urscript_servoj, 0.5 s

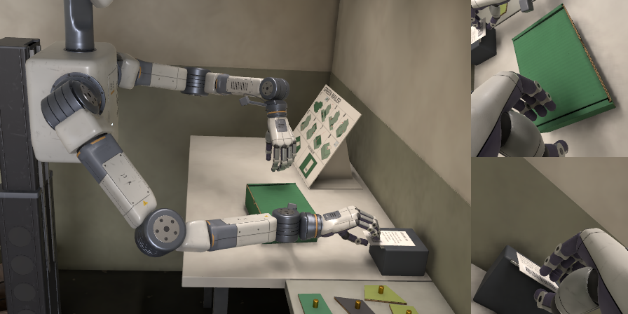R joints 37 21 -40 65 -59 -23 97, 793 -207 80, 80 0 -60, 60 0 80, 17, tips 15 30 124, 21 61 126, 4 63 126, -12 63 122, -27 66 110. L joints 73 37 -71 85 87 -76 -29, 584 142 141, -6 22 -97, -27 93 22, 41, tips 15 -19 124, 21 -75 126, 4 -75 125, -12 -76 122, -28 -78 110. Torso joints 694. Base. Camera 348 -1442 745, 7 93 -35, 100 -6 5
servoj([0.6486, 0.3684, -0.6912, 1.1416, -1.0346, -0.4044, 1.6961]) # right
rq_move(210) # right
set_thumb([0.015, 0.030, 0.124]) # right
set_index([0.021, 0.061, 0.126]) # right
set_middle([0.004, 0.063, 0.126]) # right
set_ring([-0.012, 0.063, 0.122]) # right
set_little([-0.027, 0.066, 0.110]) # right
servoj([1.2777, 0.6422, -1.2407, 1.4819, 1.5256, -1.3289, -0.5118]) # left
rq_move(147) # left
set_thumb([0.015, -0.019, 0.124]) # left
set_index([0.021, -0.075, 0.126]) # left
set_middle([0.004, -0.075, 0.125]) # left
set_ring([-0.012, -0.076, 0.122]) # left
set_little([-0.028, -0.078, 0.110]) # left
set_torso([0.694])
set_base([0.000, 0.000, 0.0000])

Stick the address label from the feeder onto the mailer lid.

servoj([0.6488, 0.3679, -0.6911, 1.1405, -1.0353, -0.4039, 1.6967]) # right
rq_move(255) # right
set_thumb([0.015, 0.038, 0.124]) # right
set_index([0.021, 0.051, 0.125]) # right
set_middle([0.004, 0.052, 0.126]) # right
set_ring([-0.012, 0.052, 0.122]) # right
set_little([-0.027, 0.057, 0.110]) # right
servoj([1.2777, 0.6417, -1.2407, 1.4809, 1.5256, -1.3290, -0.5123]) # left
set_little([-0.027, -0.078, 0.110]) # left
set_base([0.000, 0.000, -0.0004])
